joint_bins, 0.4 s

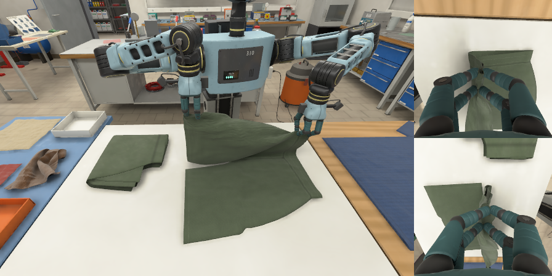R joints 109 71 -84 124 109 -106 -111, 364 -258 257, -1 0 -100, -98 21 1, 0, tips 18 6 127, 19 18 129, -19 8 132, -19 -7 132. L joints 113 42 -111 111 -76 80 52, 433 141 152, 0 0 -100, 98 -22 0, 1, tips 18 5 127, 19 -12 128, -19 -16 129, -19 0 127. Torso joints 678. Base. Camera 877 -332 571, -76 18 -62, 24 97 -1

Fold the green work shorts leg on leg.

116 120 122 109 111 138 111 0 128 128 128 128 128 128 128 128 128 128 128 128 120 116 127 107 129 128 121 0 128 128 128 128 128 128 128 128 128 128 128 128 128 128 128 128
